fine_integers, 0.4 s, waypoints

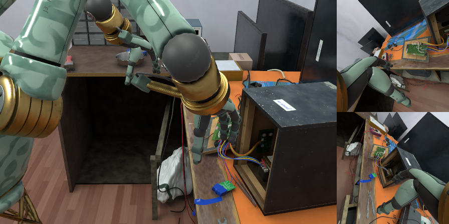R 295 -352 226, 0 0 -100, 100 5 0, 72, tips 13 -3 104, 18 81 105, 3 82 105. L 419 -42 230, 2 -4 -100, -100 -3 -2, 81, tips 13 10 103, 18 -89 104, 3 -89 105. Camera -71 -603 517, 64 62 -47, 70 -72 0
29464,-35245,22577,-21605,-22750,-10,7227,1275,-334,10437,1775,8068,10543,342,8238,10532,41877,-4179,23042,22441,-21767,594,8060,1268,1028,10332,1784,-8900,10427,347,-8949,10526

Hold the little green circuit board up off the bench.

36084,-33593,18832,-15797,-27333,367,4666,1273,1655,10470,1773,6593,10571,343,7068,10533,44976,-7794,20732,23843,-17220,6697,8060,1268,1028,10332,1784,-8900,10427,347,-8949,10526
